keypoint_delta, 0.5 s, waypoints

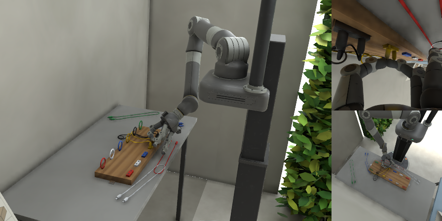R -31 784 1583, -70 62 -36, 46 0 -89, 0, tips 0 -11 159, 30 109 170, 0 7 161, -30 97 176. Base. Camera 851, 2 37 93, 100 -6 0

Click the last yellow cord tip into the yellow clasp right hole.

R501494500498499505502499497t500518487i500491504m500473479r500499500 B500500500
